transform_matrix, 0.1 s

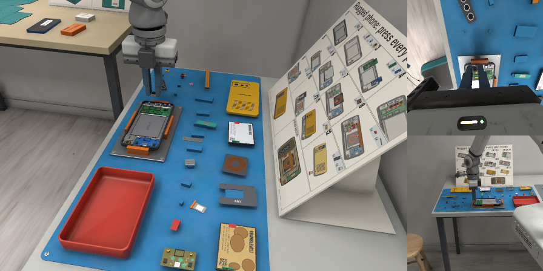R 506 285 56, 0 0 -100, 97 -26 0, 12. Camera 502 -311 407, 17 75 -64, 98 -18 5
matrix: 0.261 0.965 0.002 0.506 0.965 -0.261 -0.004 0.285 -0.003 0.003 -1.000 0.056; gripper: 0.012

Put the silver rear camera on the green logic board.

matrix: 0.303 0.953 -0.006 0.487 0.953 -0.303 -0.009 0.266 -0.010 -0.003 -1.000 0.050; gripper: 0.010
